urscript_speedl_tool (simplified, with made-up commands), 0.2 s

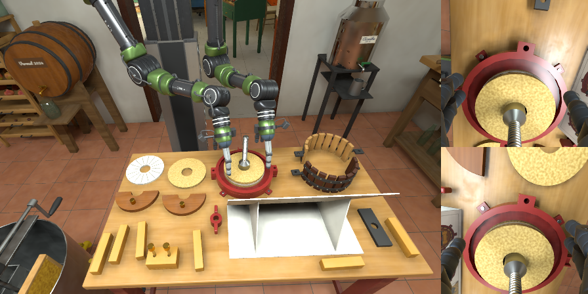R -12 602 579, -2 100 -1, -28 0 96, 124, tips 0 -71 146, 12 69 147, -12 70 147. L 147 602 612, 2 100 0, 10 0 -99, 123, tips 0 71 146, 12 -70 146, -12 -69 147. Base. Camera 730, -2 68 73, 100 3 0

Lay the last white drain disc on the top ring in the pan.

right: speedl(in_tool([0.084, 0.056, -0.224, -0.03, 0.00, 0.28]), a=5)
right: rq_move(20)
right: set_thumb([0.000, 0.019, 0.000])
right: set_index([0.000, -0.022, 0.001])
right: set_middle([0.000, -0.022, -0.001])
left: speedl(in_tool([-0.083, 0.003, -0.225, -0.02, 0.00, 0.26]), a=5)
left: rq_move(23)
left: set_thumb([0.000, -0.021, -0.001])
left: set_index([0.000, 0.025, 0.000])
left: set_middle([0.000, 0.026, 0.001])
set_base([0.000, 0.000, 0.00])
